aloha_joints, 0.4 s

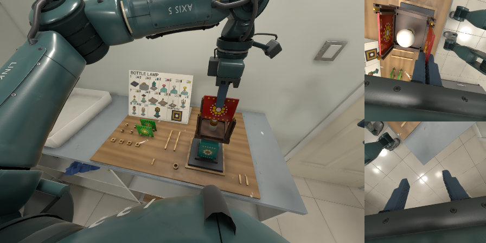R joints 107 73 -79 108 -75 114 -23, 379 -361 364, 0 1 -100, 88 -47 0, 63. L joints 114 9 -89 84 -67 96 -15, 418 -28 372, 0 -1 -100, -100 3 0, 3. Torso joints 414. Base. Head 12 43. Camera 111 17 568, 72 15 -68, 21 -98 0
[1.991, 0.162, -1.552, 1.472, -1.162, 1.683, -0.259, 0.03, 1.864, 1.269, -1.373, 1.890, -1.317, 1.984, -0.397, 0.57, 0.414, 0.000, 0.000, 0.000, 0.209, 0.749]

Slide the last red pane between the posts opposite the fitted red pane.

[1.964, 0.162, -1.573, 1.496, -1.186, 1.659, -0.247, 0.00, 1.864, 1.268, -1.373, 1.890, -1.317, 1.984, -0.397, 0.57, 0.414, 0.000, 0.000, 0.000, 0.208, 0.749]
